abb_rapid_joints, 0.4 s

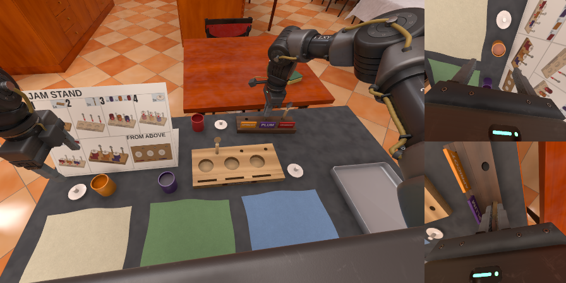R joints 100 23 -125 64 -65 21 51, 644 -305 66, 0 0 -100, 99 -13 0, 11. L joints 136 48 -128 136 -68 19 -100, 390 320 212, 1 0 -100, 100 -3 1, 80. Torso joints 657. Base. Head -7 53. Camera 124 -9 585, 60 -7 -80, -12 -99 0
T_ROB_R: MoveAbsJ [99.7,22.9,-124.8,64.2,-65.0,21.3,50.7], vmax, fine, tool0;
T_ROB_R: g_MoveTo 11.3;
T_ROB_L: MoveAbsJ [135.6,47.6,-127.7,135.6,-67.8,18.9,-99.6], vmax, fine, tool0;
T_ROB_L: g_MoveTo 80.0;
Set_torso [657.4];
Set_base [0.0,0.0,0.0];
Set_head [-6.9,52.7];

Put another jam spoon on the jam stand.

T_ROB_R: MoveAbsJ [101.2,23.0,-124.5,64.8,-66.4,22.0,50.6], vmax, fine, tool0;
T_ROB_R: g_MoveTo 8.5;
T_ROB_L: MoveAbsJ [135.6,47.6,-127.7,135.7,-67.8,18.9,-99.5], vmax, fine, tool0;
Set_base [0.1,0.0,0.0];
